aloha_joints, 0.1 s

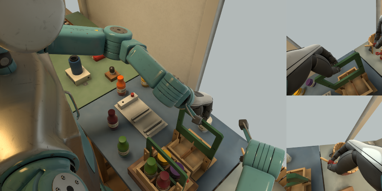R joints 45 45 -34 101 45 -79 68, 552 -263 203, 0 42 -91, 88 -43 -19, 3, tips 16 33 124, 16 59 125, 7 45 63. L joints 79 -2 -83 90 31 -96 104, 494 -100 241, 11 -18 -98, -96 -26 -6, 3, tips 15 -39 123, 21 -57 125, 4 -57 125. Torso joints 359. Base. Camera 125 -383 831, 32 58 -75, 88 -47 1
[1.374, -0.039, -1.455, 1.568, 0.547, -1.672, 1.812, 0.03, 0.015, -0.039, 0.123, 0.021, -0.057, 0.125, 0.004, -0.057, 0.125, 0.784, 0.779, -0.600, 1.756, 0.784, -1.374, 1.186, 0.04, 0.016, 0.033, 0.124, 0.016, 0.059, 0.125, 0.007, 0.045, 0.063, 0.359, 0.000, 0.000, 0.000]

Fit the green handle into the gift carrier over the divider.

[1.392, -0.036, -1.491, 1.563, 0.568, -1.649, 1.839, 0.00, 0.016, -0.056, 0.117, 0.021, -0.045, 0.120, 0.004, -0.051, 0.122, 0.784, 0.780, -0.600, 1.756, 0.785, -1.375, 1.186, 0.00, 0.017, 0.043, 0.121, 0.018, 0.049, 0.122, 0.007, 0.045, 0.063, 0.358, 0.000, 0.000, 0.000]
